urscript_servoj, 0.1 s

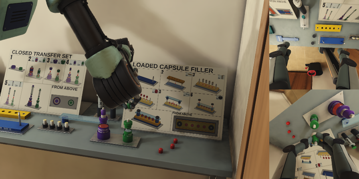R joints -19 35 123 22 -87 -47, 375 -364 158, 24 -12 -96, 43 90 0, 7, tips 0 -12 144, 12 12 146, -12 12 146. L joints -35 138 120 -67 36 -55, 411 361 316, 0 0 -100, 0 -100 0, 126, tips 0 75 145, 12 -74 147, -12 -74 147. Torso joints 932. Base. Camera -669 -622 604, 92 21 -34, 23 -97 2
servoj([-0.3384, 0.6075, 2.1481, 0.3851, -1.5155, -0.8118]) # right
rq_move(241) # right
set_thumb([0.000, -0.012, 0.144]) # right
set_index([0.012, 0.012, 0.146]) # right
set_middle([-0.012, 0.012, 0.146]) # right
servoj([-0.6188, 2.4148, 2.1029, -1.1691, 0.6287, -0.9599]) # left
rq_move(0) # left
set_thumb([0.000, 0.075, 0.145]) # left
set_index([0.012, -0.074, 0.147]) # left
set_middle([-0.012, -0.074, 0.147]) # left
set_torso([0.932])
set_base([0.000, 0.000, 0.0000])

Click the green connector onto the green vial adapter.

servoj([-0.3583, 0.6349, 2.1400, 0.4244, -1.4742, -0.7938]) # right
rq_move(255) # right
set_thumb([0.000, 0.017, 0.127]) # right
set_index([0.012, -0.012, 0.134]) # right
set_middle([-0.012, -0.012, 0.135]) # right
servoj([-0.6185, 2.4145, 2.1034, -1.1700, 0.6289, -0.9591]) # left
set_base([0.000, 0.000, -0.0002])
